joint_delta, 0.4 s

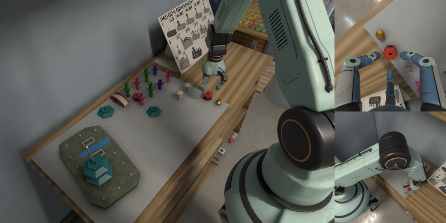R joints 40 47 102 6 27 -73, 380 -326 838, 0 0 -100, 89 46 0, 52, tips 0 -34 147, 29 17 146, -29 17 147. Torso joints 322. Base. Camera 73 374 1516, 40 -52 -75, -79 -61 0

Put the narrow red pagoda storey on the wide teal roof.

R499504499499495501501t500499500i499499500m500500500 B500500500
